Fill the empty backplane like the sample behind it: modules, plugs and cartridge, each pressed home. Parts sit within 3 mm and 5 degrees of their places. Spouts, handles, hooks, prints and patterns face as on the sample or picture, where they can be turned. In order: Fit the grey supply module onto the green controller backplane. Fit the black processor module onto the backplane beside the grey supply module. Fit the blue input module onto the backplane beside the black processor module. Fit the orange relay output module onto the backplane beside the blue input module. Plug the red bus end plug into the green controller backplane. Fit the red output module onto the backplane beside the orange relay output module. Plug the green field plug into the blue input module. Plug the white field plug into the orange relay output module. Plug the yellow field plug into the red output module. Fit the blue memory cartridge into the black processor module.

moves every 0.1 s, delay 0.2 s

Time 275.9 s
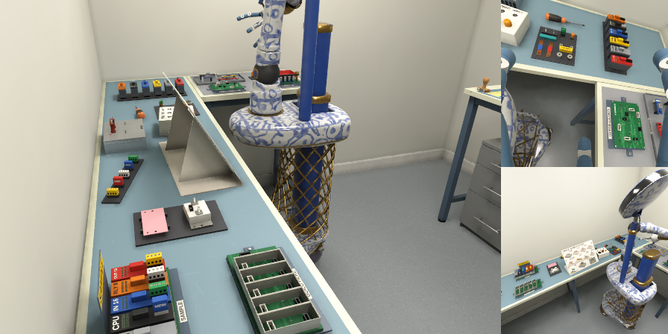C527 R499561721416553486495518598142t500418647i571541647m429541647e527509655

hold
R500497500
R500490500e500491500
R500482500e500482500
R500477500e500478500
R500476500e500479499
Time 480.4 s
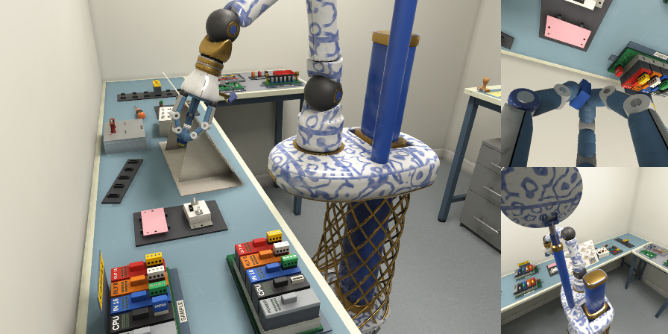C527 R465583452465590475518480404006t500486646i503508643m493507642e543495518

R538511453499495493500t500531478i472478470m527481473
R538512452501496492500
R539514452503496492500t500531479e494510467
R538515453505496493500
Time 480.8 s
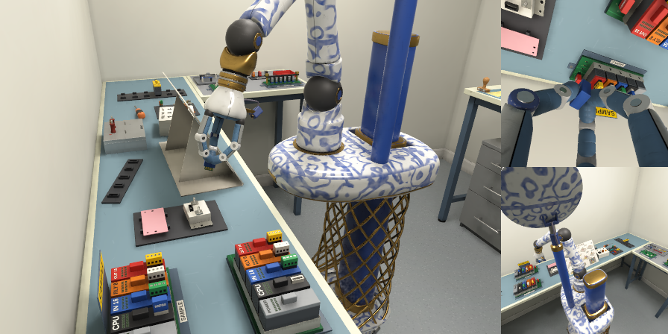C527 R482588431475593472522477405006t500486646i503508643m493507642e541497511

R538517453506496493500
R537519453507497493500
R536520453509497493500
R536522454510497494500
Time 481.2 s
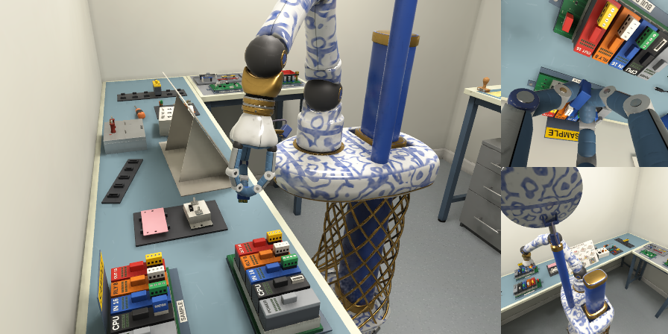C527 R499595410487597479525483405006t500486646i503508643m493508642e538503495

R535524456511497494500
R531526461511498495500
R524526469509498497500
R515522481505499499500
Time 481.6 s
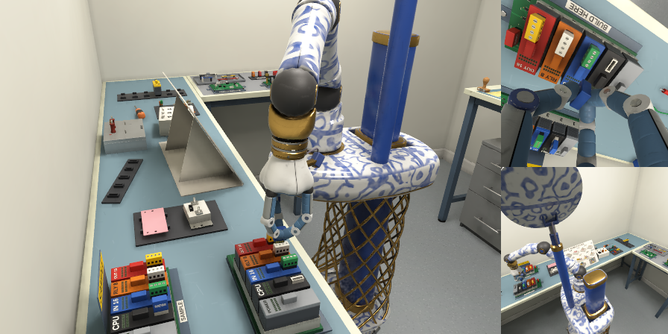C527 R515606390497600496528497404006t500486646i503508643m493508642e537518472

R507516491t500529481i474479474m525482477
R501507497500500499500t500526484i477481478m522483481
Rt500523487i481483483m518486485
R499500500
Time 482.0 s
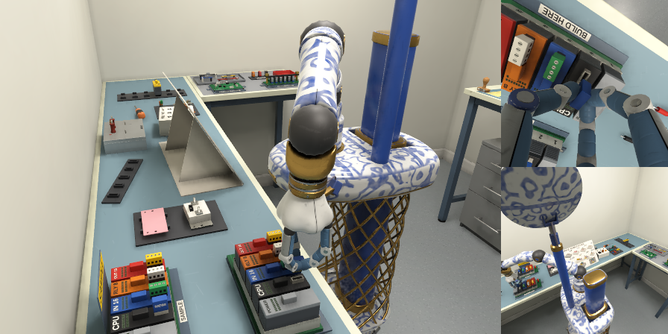C527 R521615383498600504529504404006t500486646i503508643m493508642e538533459

hold
R500499500499499501500
R501500500499497502500
R502502501500495502500
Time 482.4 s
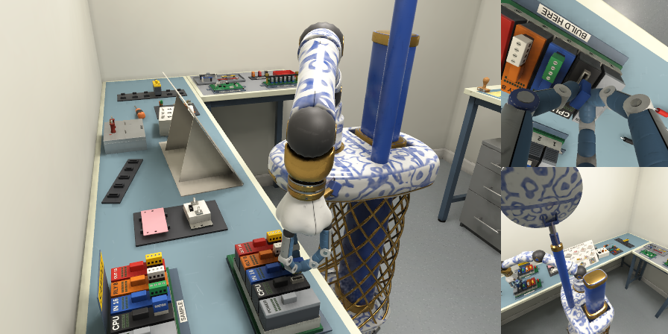C527 R521615383499600503529504404006t500486646i504508643m493507642e537534459

R501503501500494503500
R501502500500495503500
R501501500500497501500
hold
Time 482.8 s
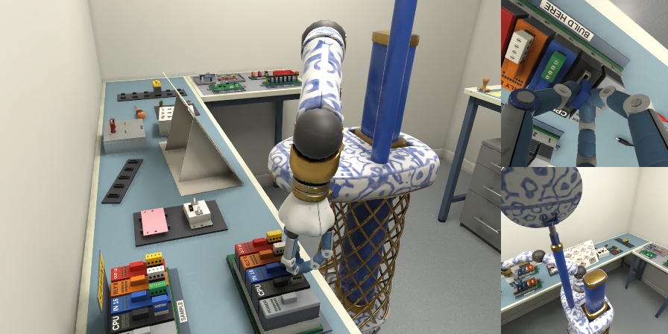C527 R521616383495600503536504407006t500486646i504508643m493507642e539533459

hold
hold
R500502501502502499500
R500504500503504498500
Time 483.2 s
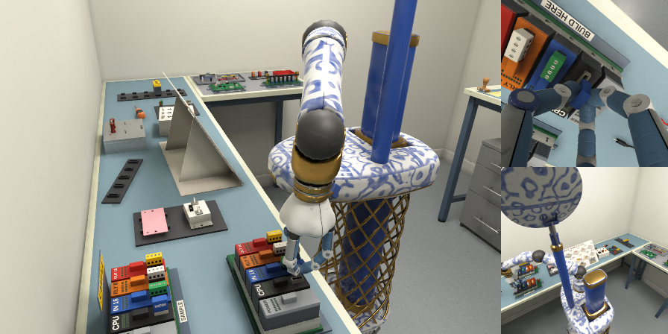C527 R522616383495600503538505408006t500486646i504508643m493507642e539533459

R499505499502503498500
R499505500
R500503501
R502504501t500526484i477481479m522484482
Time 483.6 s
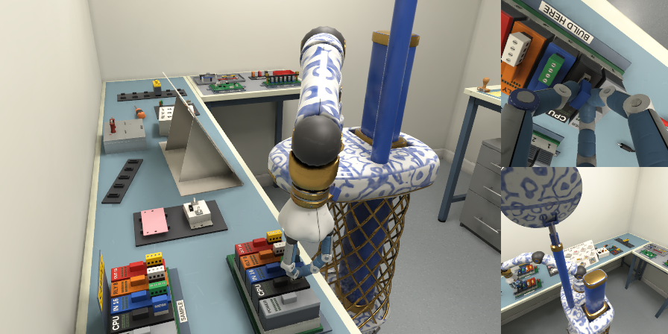C527 R521618383497600506534506406006t500486646i504508643m493507642e538536458

R501505501t500529481i475479474m525482477
R500506501t500531478i472478470m528480473
hold
Rt500531479m527480474
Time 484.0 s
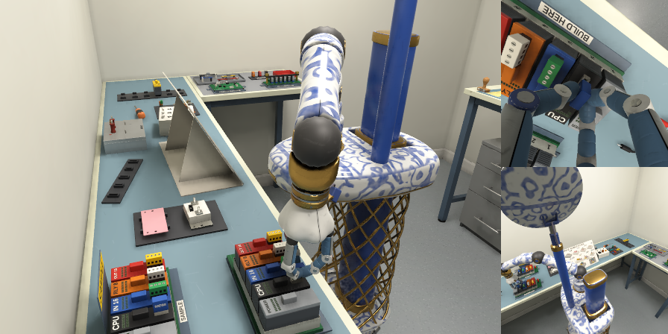C527 R522618383497600505534506406006t500486646i503508643m493508642e538536458

hold
hold
hold
hold
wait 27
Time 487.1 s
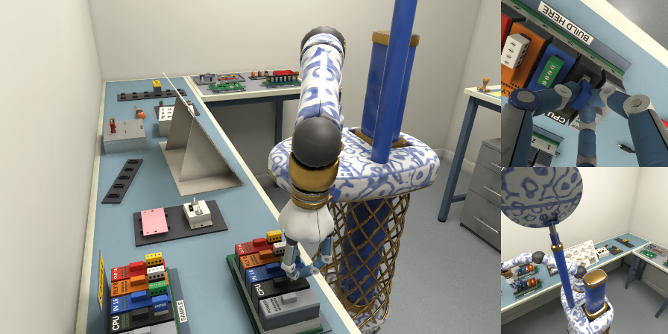C527 R522618383497600505534506406006t500487645i503508643m494508642e538536458

hold
R500510500
R500514500
R499517500501500500500m527480474
R499519501
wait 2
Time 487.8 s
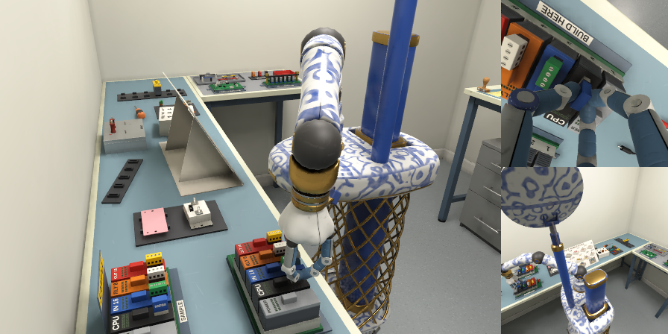C527 R522620383497600505534506406006t500487645i503508643m494508642e538537457

R500511500
R500506500
R500502500
R500499500
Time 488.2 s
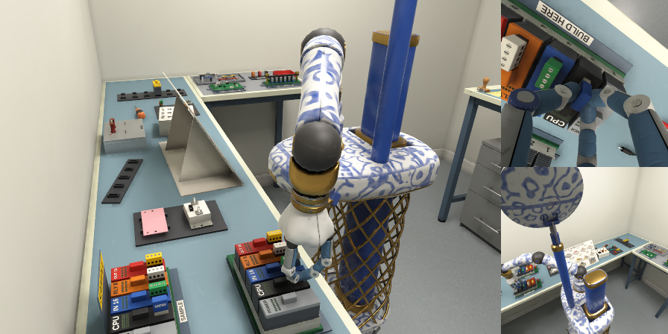C527 R522620383497600505534506406006t500487645i503509643m494508642e538537457

hold
R500499500t500528482i474478474m525481477
Rt500523487i480481481m519484484
Rt500522487i481482482m518485485
Rt500517491i485487488m514488490
Rt500506497i494495496m505496497
Rt500500499i500501500m500501500
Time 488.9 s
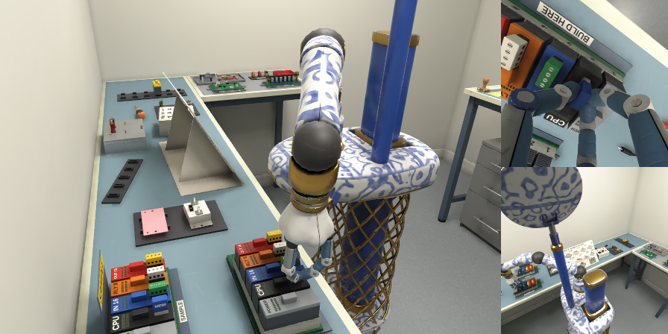C527 R522620383497600506534507406007t500486646i504509644m493508643e538536457

Rt500499500i501501500m499501500
Rt500499499
Rt500499499i501500499m499501499
Rt500495499i507502500m495502500
Rt500493501i510502502m493502502
Rt500495501i512501502m492501503
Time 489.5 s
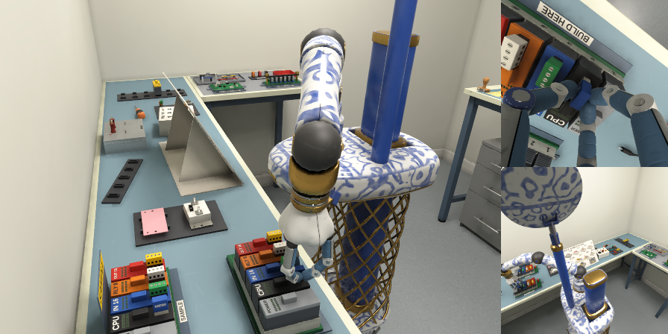C527 R522620383497600506534507406013t500483645i506511644m491510643e538536457

Ri508500502m494501503
R500498500i505500501m496500502
R500490500m497500501
R500480502
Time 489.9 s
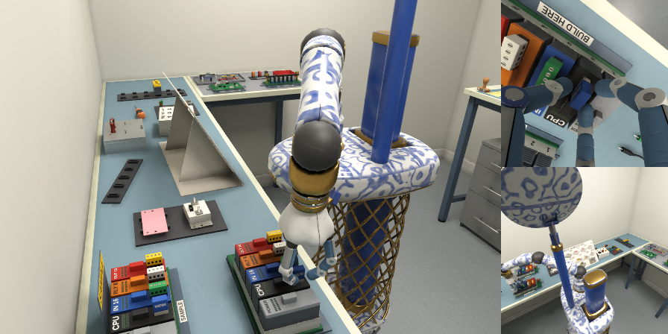C527 R522620383497600506534507406027t500477646i518511646m483511646e538536457

R501465507497500501500i501500500
R503454512493500501500
R505452523488500502500e512445545
R507458533484500504500
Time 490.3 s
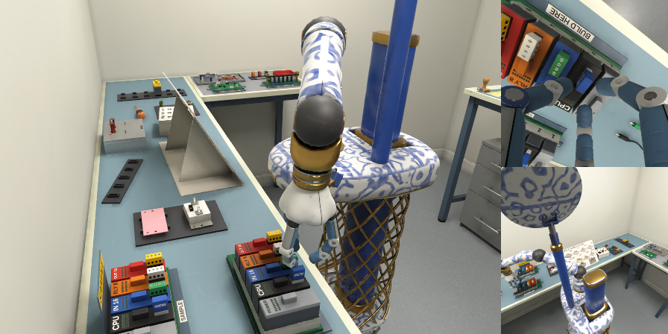C527 R522608385496600502534504406029t500477646i519512646m481511647e539531461

R508469537482500504500
R507481533484500503500
R504490523489500503500
R503495514494500502500
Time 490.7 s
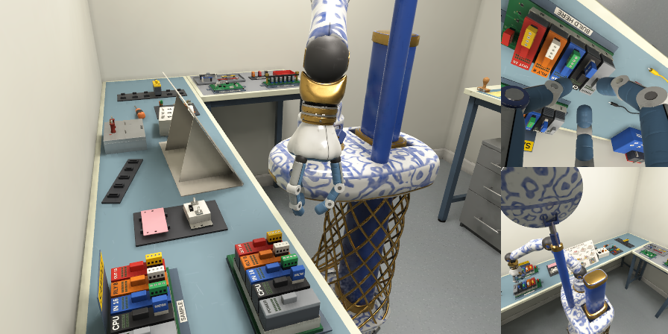C527 R525592398491597477535482408030t500477646i520512646m480511647e545507485

R502499507
hold
hold
R500500500500500500500
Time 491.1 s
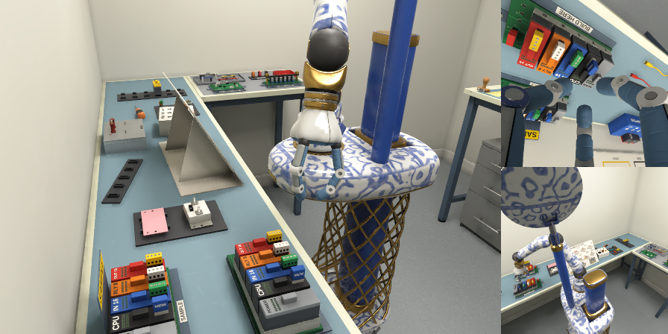C527 R526590403488594469535475410030t500477646i520512646m480511647e547500497

hold
hold
hold
hold
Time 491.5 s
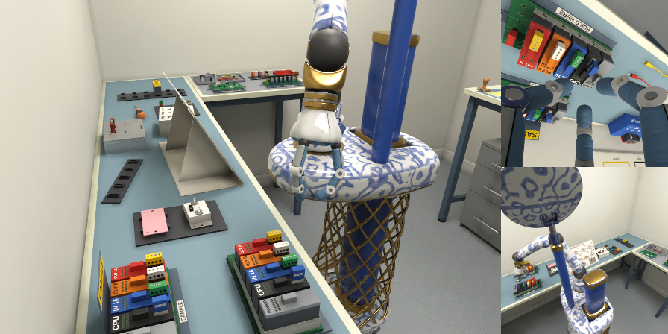C527 R526590403488594469535475410030t500477646i520512646m480511647e547500497

hold
hold
hold
hold
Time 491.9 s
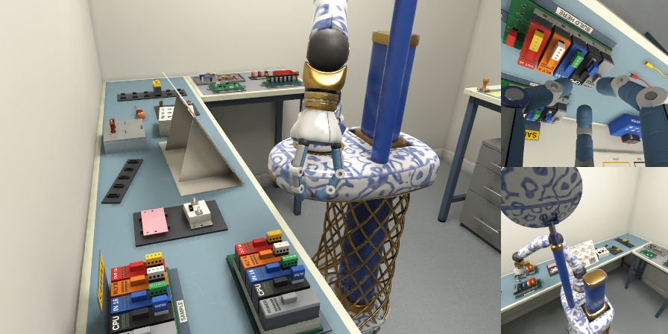C527 R526590403488594469535475410030t500477646i520512646m480511647e547500497

hold
hold
hold
hold
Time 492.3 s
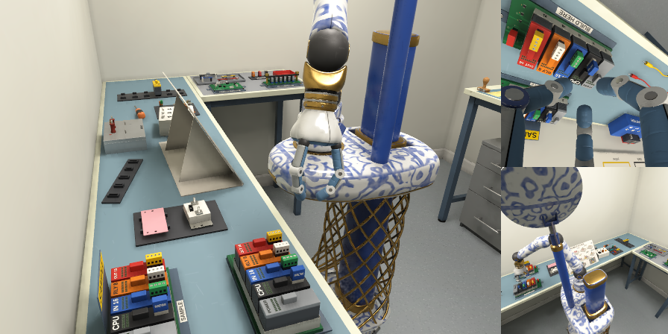C527 R526590403488594469535475410030t500477646i520512646m480511647e547500497

done
